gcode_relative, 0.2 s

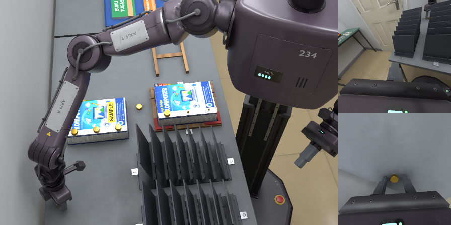R 434 -552 15, 9 -6 -99, 51 86 0, 42. L 154 124 188, 75 -43 -51, -63 -69 -36, 0. Base. Camera 824 -55 1252, -55 -18 -82, -32 95 0

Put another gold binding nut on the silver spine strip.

T1 G91 G1 X0.1 Y-0.1 Z-0.5 A0.1 B0.1 C0.0 S2.3
